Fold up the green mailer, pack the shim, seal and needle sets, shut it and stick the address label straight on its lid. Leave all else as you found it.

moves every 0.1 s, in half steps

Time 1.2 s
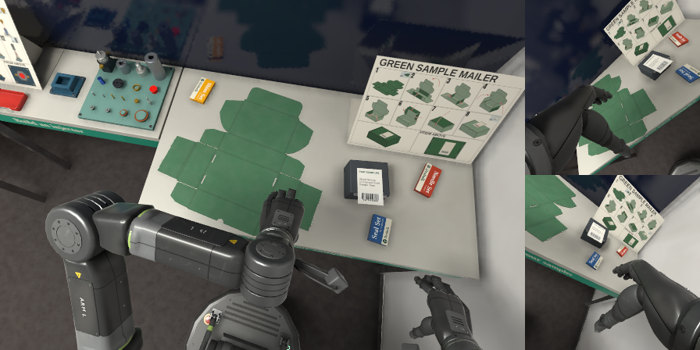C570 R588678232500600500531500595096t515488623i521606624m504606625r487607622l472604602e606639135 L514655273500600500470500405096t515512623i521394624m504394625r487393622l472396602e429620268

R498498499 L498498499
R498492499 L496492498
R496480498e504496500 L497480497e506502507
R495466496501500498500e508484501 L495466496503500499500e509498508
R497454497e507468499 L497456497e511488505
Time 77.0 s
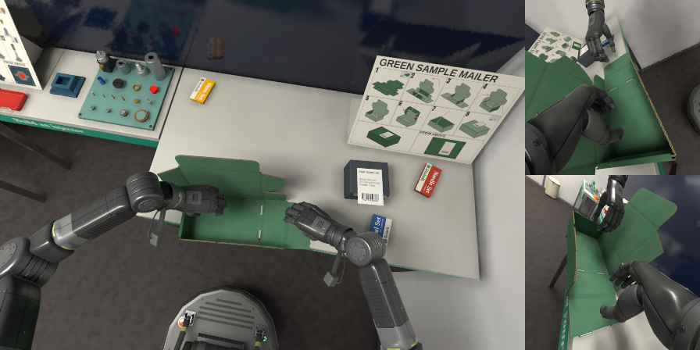C570 R529711283475595518424470557050t515515625i521581626m504579625r488580622l472581609e575672188 L461703291498600500401498489041t515481625i521425625m504425625r487424622l473422609e371665254

R567534507515504520500t500503500i500495500
R531518503509502510500t500506499i500497499m500498499
R506502501t501515498i500493499m500496499
Rt500499500i500499500m500501500
hold
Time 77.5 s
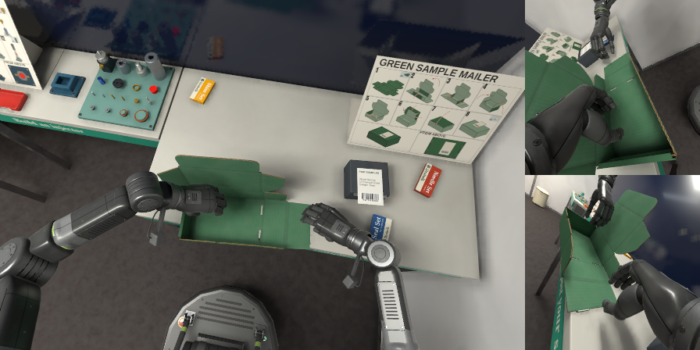C570 R537716285467591525428459556033t516525624i521574625m504574625r488577622l472579609e573676185 L461703292498600500401498489041t515481625i521425625m504425625r487424622l473422609e371665254

Rm500502501
Rt500497500
R496496498 L496500498
L495498498
R496496498
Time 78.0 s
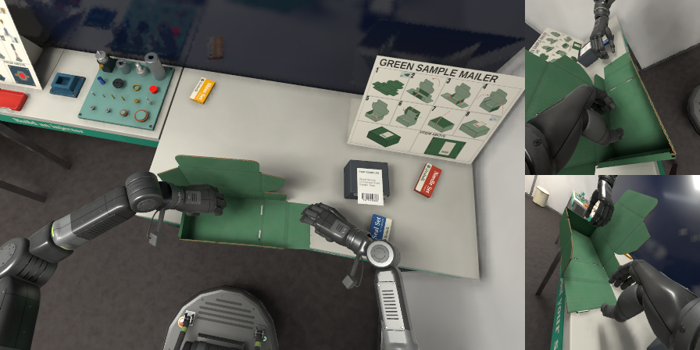C570 R537715285467591525428459556043t515518624i521576626m504576626r488577622l472579609e573676185 L461703291498600500401499489041t515481625i521425625m504425625r487424622l473422609e370665254

hold
hold
R495494502492510494500t500499500i500501500m500501500l500501500 L494536499t500501500i500499500m500499500
R490492507482522490500r500501500 L490574502500502500500t500502500i500498500m500498500r500498500l500498500
R488490508480528487500i500501500 L487592501t500505500i500495500m500495500r500495500l500495500
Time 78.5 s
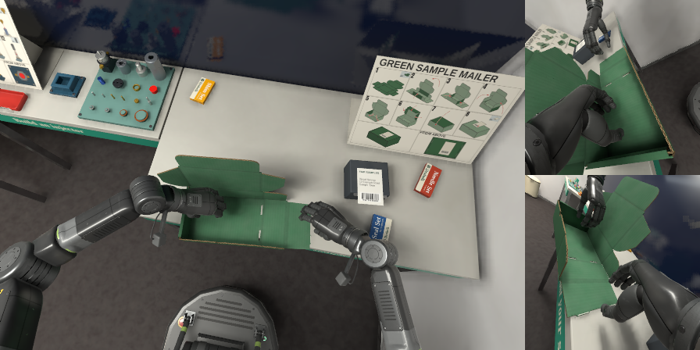C570 R537715285472594521431465564044t515517624i521576626m504577626r488577622l472579609e574673185 L460711292498600500401498490042t515482625i521424625m504424625r487424622l473422609e370668252

R488490508481528488500t500499500i500501500m500501500l500501500 L488584503500502500500t500502500i500498500m500499500r500498500l500498500
R488490508481528488500t500499500i500501500r500501500 L491566500t501504500i500497500m500497500r500497500l500497500
R488492508480528487500t500498500i500502500m500501500r500501500l500501500 L494548499500502500500
R490490509480526487500l500501500 L496532498
R490490509481526489500m500501500r500501500l500502500 L496530498i500498500
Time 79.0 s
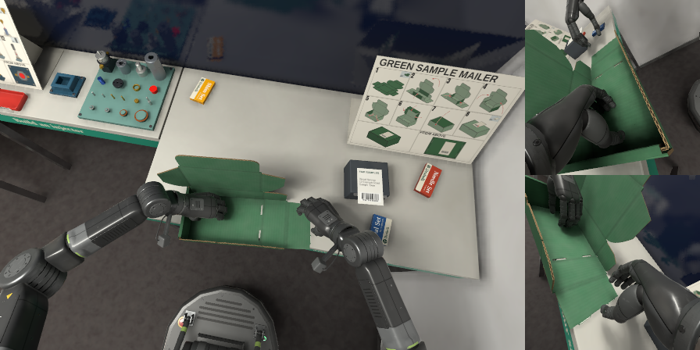C570 R534713287489599507449489585048t515515624i521578626m504578626r487579622l472581609e576668190 L459725292500600500400500491049t515486625i521422625m504422625r487419622l473417609e372673249

R489494510481528489500l500501500 L495532498i500497501
R489496515480528487500t500499500i500501500m500502500r500502500l500501500e490492537 Li500496501m500497501
R490496518480528487500r500501500 Li500495501m500496501
R491496520480528487500t500498500i500501500r500501500l500501500 Lt499499500i500494501
R493506530480526487500i500501500r500501500 Li500493501m499496501
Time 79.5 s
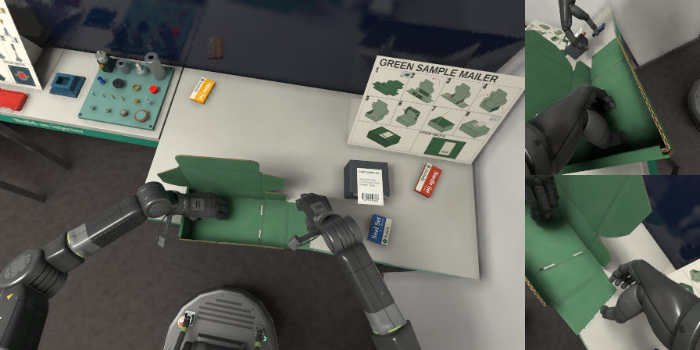C570 R532712290500599490473510596051t515514624i521579626m504580626r487580622l472582609e573667200 L459725293500600500400500491050t515487624i521423625m504421625r487419622l473417609e372674249

R494518543481524488500 Lt499499500m499495501
R497540556490516493500 Li499492501
R500556561 Li499492501
R503554538 Li499491501m500496501
R501540512 Lm500496501
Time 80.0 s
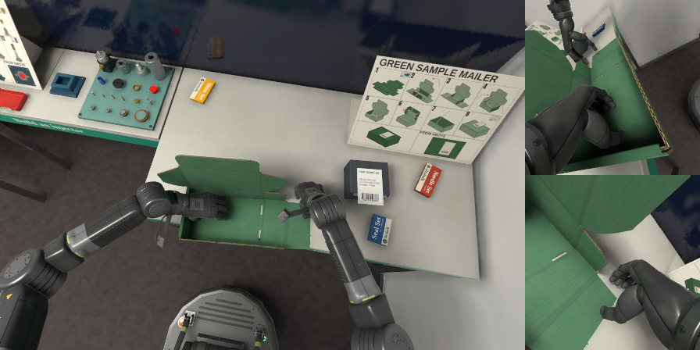C570 R532723301503598483483517597052t515513624i521580626m504580626r487581622l472582609e562670213 L459725293500600500400500491050t515486624i521422625m504420625r487419622l473417609e372674249

R500524485500500500500 Li499490500
R498508471
R499506462 Li499490500
R499506462
R498508460 Li500491501
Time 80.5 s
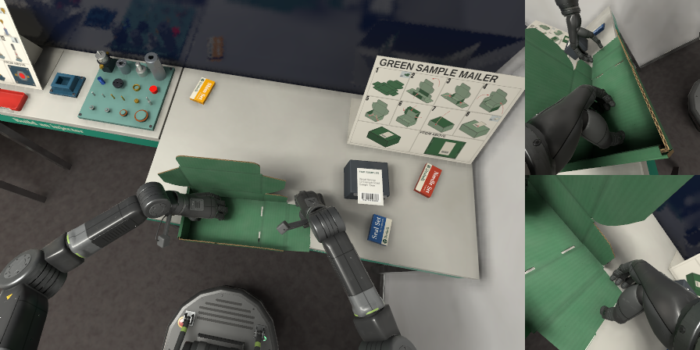C570 R532724295503599484483516597055t515513624i520584626m504582626r487581622l472582609e565671207 L459725292500600500400500491053t515487624i521419625m504419625r487419622l473417609e372674249

R496508459i501495499
R495508472i501494499m501498499 Lt498499501
R494502489i501493500m501497499 Lt499495500i499501500m500500501
R495472507i502492500 Lt500486499i499508500m500503500
R496442520i502491500 Lt501476496i499514499m500506499
